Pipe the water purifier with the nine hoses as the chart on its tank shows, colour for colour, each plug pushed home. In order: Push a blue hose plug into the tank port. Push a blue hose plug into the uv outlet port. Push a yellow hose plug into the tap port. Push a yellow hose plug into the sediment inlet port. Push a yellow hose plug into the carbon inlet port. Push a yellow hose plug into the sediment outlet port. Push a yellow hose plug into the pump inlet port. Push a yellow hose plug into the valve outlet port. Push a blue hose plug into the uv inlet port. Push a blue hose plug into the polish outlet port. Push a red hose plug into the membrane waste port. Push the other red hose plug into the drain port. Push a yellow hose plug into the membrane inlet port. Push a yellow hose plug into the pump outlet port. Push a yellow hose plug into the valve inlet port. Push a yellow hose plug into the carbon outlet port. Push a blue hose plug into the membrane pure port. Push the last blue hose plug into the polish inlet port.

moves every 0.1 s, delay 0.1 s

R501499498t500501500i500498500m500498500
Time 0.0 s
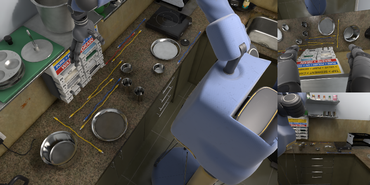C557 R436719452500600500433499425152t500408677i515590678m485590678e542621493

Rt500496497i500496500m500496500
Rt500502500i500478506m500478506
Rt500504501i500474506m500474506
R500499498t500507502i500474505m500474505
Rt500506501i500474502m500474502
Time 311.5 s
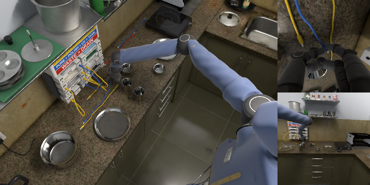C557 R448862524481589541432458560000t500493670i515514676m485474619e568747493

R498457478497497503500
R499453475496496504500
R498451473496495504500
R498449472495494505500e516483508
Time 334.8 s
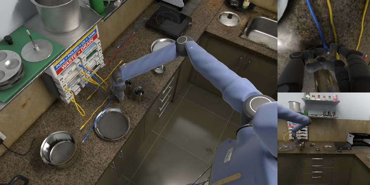C557 R457876491485592536443463573000t500491665i515528678m485475619e564750490

Ri500484498
Rt500500503i500483497
Rt500499503i500481495
Ri500481493
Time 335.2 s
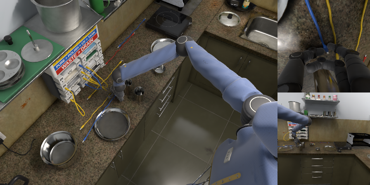C557 R457875491485592536443462573000t500491667i515517677m485475619e564750491

Rt500501500i500480492
Rt500504496i500480491
Ri500479490
Rt500504495
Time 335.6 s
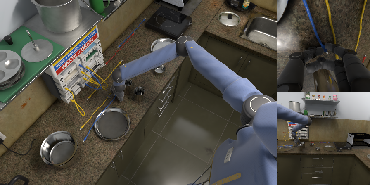C557 R457875491485592536444462573000t500488669i515511676m485475619e564750491

Rt500506495i500479490
Rt500510493i500479489
Rt500514492
Rt500517490i500480490
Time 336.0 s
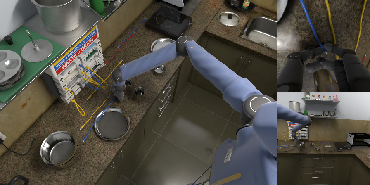C557 R457875491485592536444462573000t500487667i515510675m485475619e564750491

Rt500521489
Rt500523487i500480491
Rt500524487i500481492
hold
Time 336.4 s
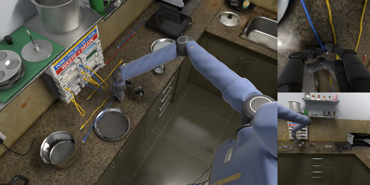C557 R457875490485592536443462573000t500491668i515512675m485475619e564750491

hold
hold
hold
hold
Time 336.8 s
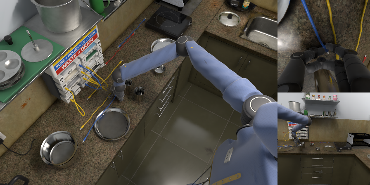C557 R457875490485592536443462573000t500493668i515514676m485475619e564750491

R501496499
R501490498e498495500
R503480496500500500500e502490503
R505472493e506488505
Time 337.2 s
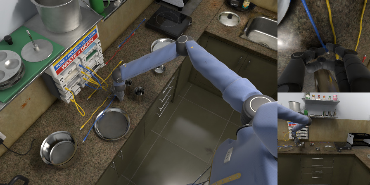C557 R457873490485592536443462573000t500494668i515515677m485475619e565747491

R507467492499499501500e509488506
R507466490e509488506
R508462490499498500500e509486506
R509456488499498500500e509482506
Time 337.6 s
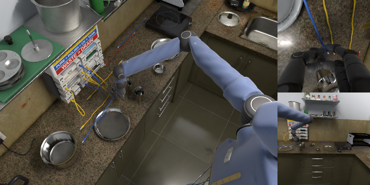C557 R460860487483592534443462573000t500494668i515515677m485475619e570741495

R511451486498498500500e512480507
R513447485498498500500e515480508
R513445484498498501500e515480507
R515446483498498501500e516480507
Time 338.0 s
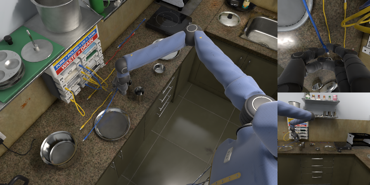C557 R464840482481593532440463571000t500494668i515516677m485475619e577732498

R514446482498497501500e514480505
R514447482497497500500
R514447481497496501500
R514446480497495501500
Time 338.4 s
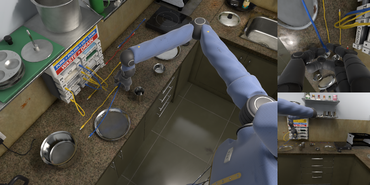C557 R470818475478593528438464570000t500494668i515516677m485475619e584724501

R513447478496494502500e518470504
R511447477495494503500e520470504
R510449474494492504500e525478505
R507453472493489505500e526487505
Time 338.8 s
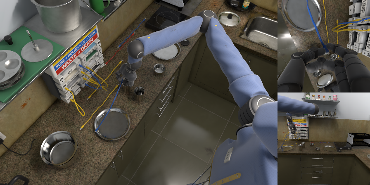C557 R475796466471593521434465566000t500494668i515516677m485475619e592712503

R503458471492487506500e529486505
R499462470491486508500e531489505
R496469469491485510500
R492474467491483512500
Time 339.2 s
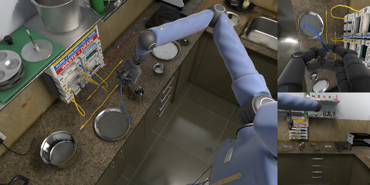C557 R476780454459591505426464557000t500494668i515516677m485475619e603708504

R486480469491482514500
R480483471491481516500
R473488475491482518500
R468492480492483519500
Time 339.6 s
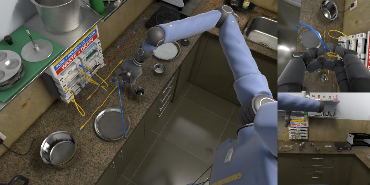C557 R469772441444581483421454542000t500494668i515516677m485475619e612714506

R463497484493484519500
R459499489494486519500
R455500495494488519500
R453500500495490518500
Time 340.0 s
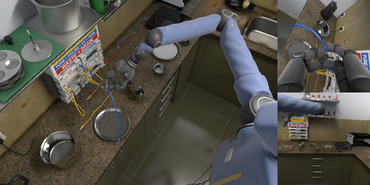C557 R452771435432563463427438530000t500494668i515516677m485475619e611721506

R449500505496491516500
R447500509497493515500e474514496
R446500513498494514500e468514495
R447501515498495512500e466515493
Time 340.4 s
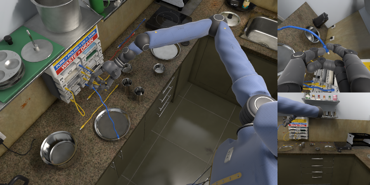C557 R431771438426546452438426525000t500494668i515516677m485475619e600727505

R451500515498497510500e467514492
R456500515499498509500e467511492
R464499512499499507500
R472499510499499505500
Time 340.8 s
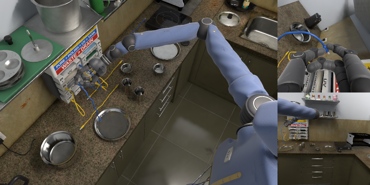C557 R411771444423536447446419523000t500494668i515516677m485475619e587730502

R476498509500500505500
R479499508500500504500
R485499505
R490499503500500501500
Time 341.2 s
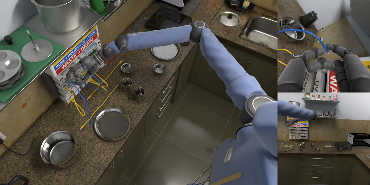C557 R401771448422531445451416523000t500494668i515516677m485475619e580733499

R496499500
R499498499
hold
hold
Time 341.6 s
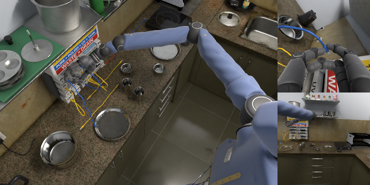C557 R399771449422530445451416523000t500494668i515516677m485475619e578733499

hold
hold
hold
hold
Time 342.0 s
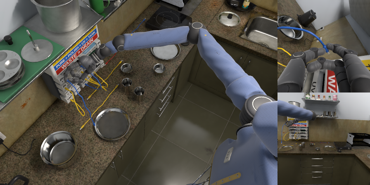C557 R399771449422531445451416523000t500494668i515516677m485475619e578733499

hold
hold
hold
hold
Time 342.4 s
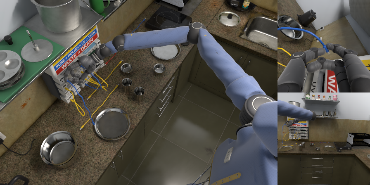C557 R399771449422531445451416523000t500494668i515516677m485475619e578733499

hold
hold
hold
hold
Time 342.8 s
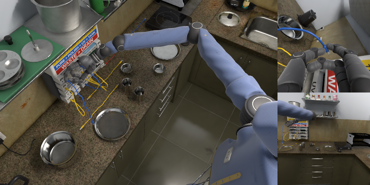C557 R399771449422531445451416523000t500494668i515516677m485475619e578733499

hold
hold
hold
hold
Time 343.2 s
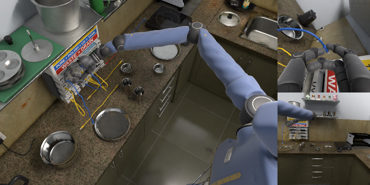C557 R399771449422531445451416523000t500494668i515516677m485475619e578733499

hold
hold
hold
hold
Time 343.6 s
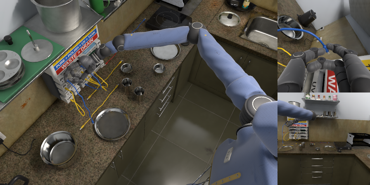C557 R399771449422531445451416523000t500494668i515516677m485475619e578733499

hold
hold
hold
hold
hold
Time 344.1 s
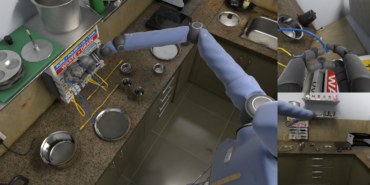C557 R399771449422531445451416523000t500494668i515516677m485475619e578733499

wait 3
R501499499
R501502500
R502507502
R502516504e498506499
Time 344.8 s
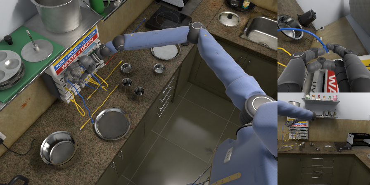C557 R399772450422531445451416523000t500494668i515516677m485475619e579734499

R503525507e497509499
R504533508500498501500e497516497
R505539507500497501500e496519496
R501537505500497500500e491518494
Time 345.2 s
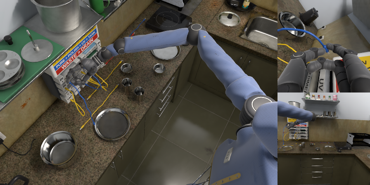C557 R400784453423530444451415522000t500494668i515516677m485475619e578738498

R496532504500497500500e483516493
R489518505500498500500
R485508507
R487499507
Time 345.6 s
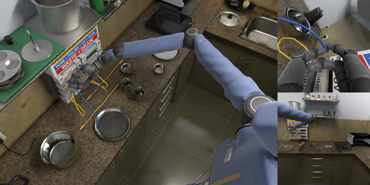C557 R397796456425530441450416520000t500494668i515516677m485475619e572743495

R493498504
R497497502
hold
hold
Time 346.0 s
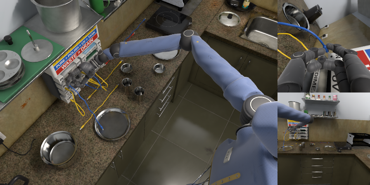C557 R394796458425530441450416520000t500494668i515516677m485475619e570743494

hold
hold
hold
hold
R501498498
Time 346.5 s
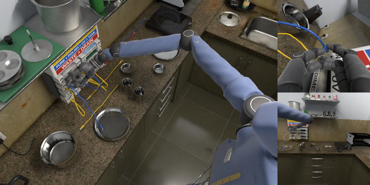C557 R394796458425530441450416520000t500494668i515516677m485475619e570743494

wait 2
R499498501501498501500
R496498504501497503500
R493498506501496504500
R492498506501496503500
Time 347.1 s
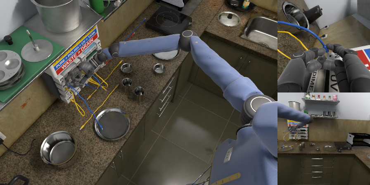C557 R392797460426528439452414517000t500494668i515516677m485475619e567744493

R494498504501498502500
R496498500
R497499498
R497498499
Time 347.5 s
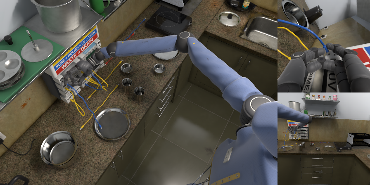C557 R390797461427528438454413516000t500494668i515516677m485475619e564744492

R498499499
R499499500
hold
hold
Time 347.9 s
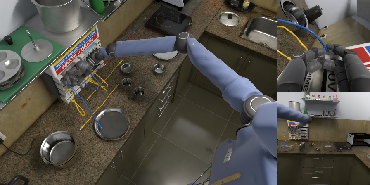C557 R389797461427528438454413516000t500494668i515516677m485475619e563744491

hold
R500498498
hold
hold
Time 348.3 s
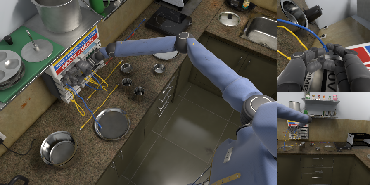C557 R389797461427528438454413516000t500494668i515516677m485475619e563744491

hold
hold
hold
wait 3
R500498500
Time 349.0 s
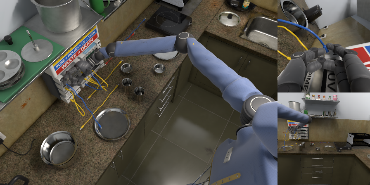C557 R389797461426528438454413516000t500494668i515516677m485475619e563744491

R498498501500501501500
R497498501501502502500
R497498501501503502500
R496498502501503501500
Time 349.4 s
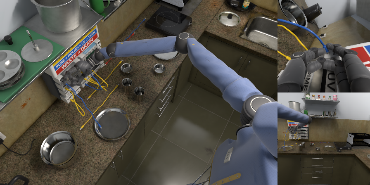C557 R388797462425527440456412516000t500494668i515516677m485475619e564745491

R495498503
hold
hold
hold
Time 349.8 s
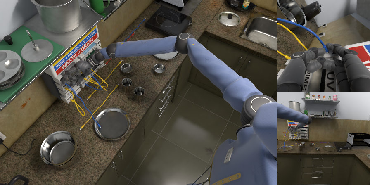C557 R387797462424527441456412516000t500494668i515516677m485475619e564745491

hold
hold
hold
hold
Rt500487501i500502499
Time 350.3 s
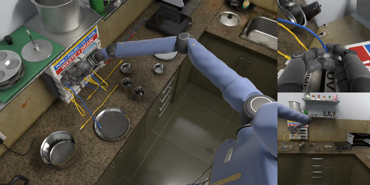C557 R387797462424527441456412517000t500494668i515516677m485475619e564745491

Rt500484502i500513500
Rt500486499i500513499
R500499499t500491500i500515501
Rt500499500i500503501m500500501
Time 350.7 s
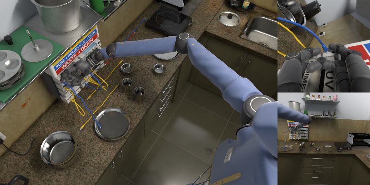C557 R387796463423527442456412517000t500478668i515527677m485474618e563745491

Rt500503501i500498501
Rt500504501i500492501m500501502
Rt500503501
Rt500501501i500497500
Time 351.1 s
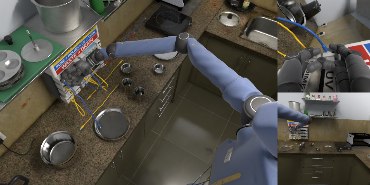C557 R387796463423527442456412517000t500481669i515523678m485474619e564745491

Ri500501500m500502502
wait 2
R503499496501506502500m500501501
R507499493503512505500m500501500e523510508
R512499489503518509500m500500499e532514511
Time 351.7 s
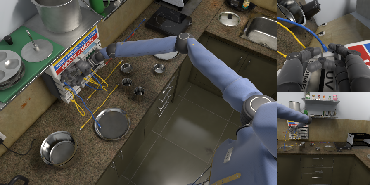C557 R387797463419526447459411518000t500482670i515524678m485476620e569747493

R513497487503521511500t500501500m500499499
R512499488502519511500
R508497492501514509500
R504500495500507505500
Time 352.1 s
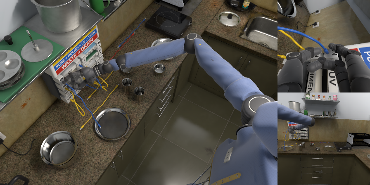C557 R391796459406516471477405523000t500482670i515524678m485475619e579753496

hold
hold
R501498498500500501500
hold
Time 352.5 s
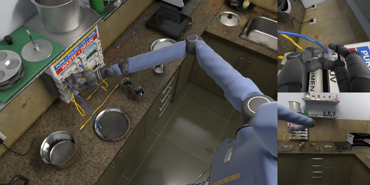C557 R392796459404513475481405524000t500482670i515524678m485475619e579754496

hold
R501497499
hold
hold
R501498499
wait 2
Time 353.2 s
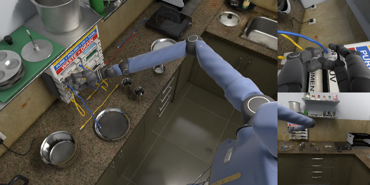C557 R392796459404513475481405524000t500483670i515524678m485475619e580754496

hold
Rt500515498i500480494
Ri500478492
Ri500480492
Ri500486494
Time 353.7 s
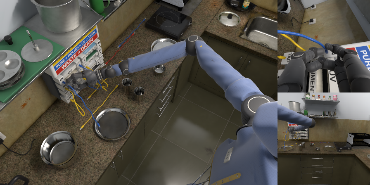C557 R392796459404513475481405524000t500493670i515512675m485475619e580754496

hold
hold
hold
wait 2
R495498502
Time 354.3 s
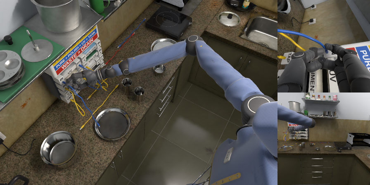C557 R392796459404513475481405524000t500492670i515511675m485475619e580754496

R490498505
R487498507
R486498509t500508496
R485498510t500514492i500482492
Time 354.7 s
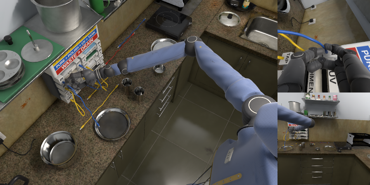C557 R390796460404513473481405523000t500491669i515508673m485475619e577755495

R484499511t500519490i500480489
Rt500523487
R490499506t500526486
R495498503t500526485
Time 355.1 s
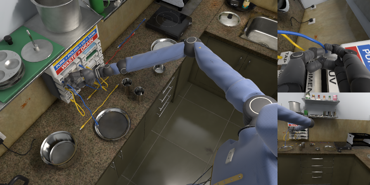C557 R389796461405512473481405523000t500493667i515510672m485475619e576756494

R502497500e504496502
R503496498t500525485
R504495498t500525485
Rt500525484
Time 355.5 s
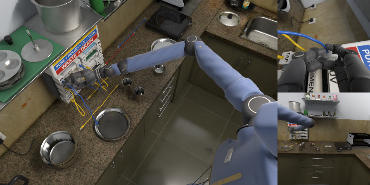C557 R390797460404513474481405524000t500496668i515513673m485475619e578754495

R501495499t500524485
Rt500515490
Rt500514491
Rt500509494i500479492
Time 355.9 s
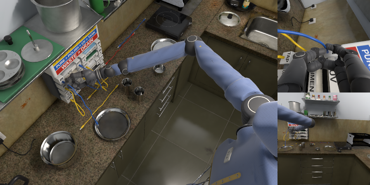C557 R390797460404513474481405524000t500496669i515513674m485475619e578754495

Rt500496499i500510503
Rt500495500i500514503
Ri500517504
Rt500498500
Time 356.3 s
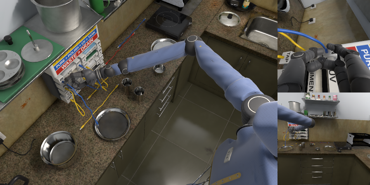C557 R390796460404513475481405524000t500491669i515524677m485475619e578754495

hold
hold
R501498498
hold
